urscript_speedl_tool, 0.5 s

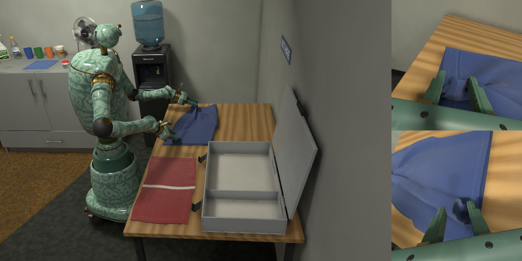R -164 949 1525, 59 67 45, 32 32 -89, 37. L -42 943 1928, 91 41 -7, -7 -1 -100, 40. Base. Camera 997, -2 52 86, 100 5 0

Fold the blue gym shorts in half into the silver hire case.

speedl(in_tool([-0.012, -0.011, -0.036, -0.04, -0.14, 0.00]), a=5) # right
rq_move(152) # right
speedl(in_tool([0.006, -0.005, -0.031, 0.00, -0.11, -0.01]), a=5) # left
rq_move(154) # left
set_base([0.000, 0.000, 0.000])
